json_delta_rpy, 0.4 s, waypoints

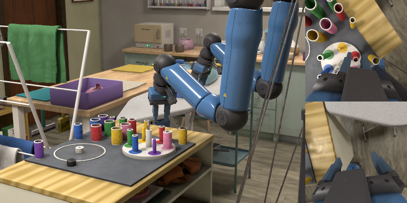R 474 -312 143, 35 -1 -94, -1 -100 0, 94. L 442 54 114, 22 -26 -94, -76 -64 0, 31. Base. Camera -383 1543 604, 48 -84 -24, -87 -50 -1

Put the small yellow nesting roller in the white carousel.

{"right": {"position": {"x": 0.4, "y": -0.3, "z": -0.3}}, "left": {"position": {"x": 92.4, "y": -66.6, "z": -7.8}, "rotation": {"roll": 0.0, "pitch": 0.1, "yaw": 0.0}}, "base": {"forward": -0.1, "left": -0.1, "turn_left": 0.0}}
